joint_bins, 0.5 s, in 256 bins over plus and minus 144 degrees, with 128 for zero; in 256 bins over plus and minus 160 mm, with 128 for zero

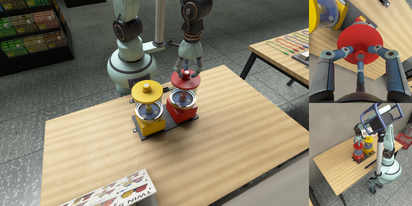R joints -22 4 118 -3 51 -71, 356 143 301, 0 0 -100, -8 100 0, 42, tips 0 -29 146, 25 14 146, -25 14 146. Torso joints 291. Base. Camera 793 -185 718, -61 24 -76, 39 92 -3

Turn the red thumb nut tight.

128 128 128 128 128 72 51 128 129 129 128 128 129 129 128 129 128 128 128 128
